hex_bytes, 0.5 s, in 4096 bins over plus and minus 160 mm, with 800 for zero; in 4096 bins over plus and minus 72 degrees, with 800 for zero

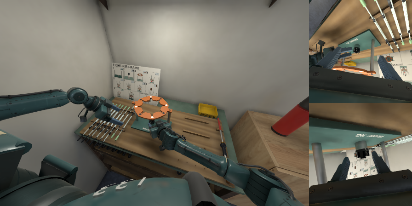R 1 505 406, -32 47 82, -93 1 -36, 58. L -189 406 375, 54 81 22, -37 -1 93, 96. Base. Head 19 40. Camera 1342, 0 64 77, 100 0 0

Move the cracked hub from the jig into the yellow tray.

7CB84598480080080078F8008008008008008001F9800800800800800
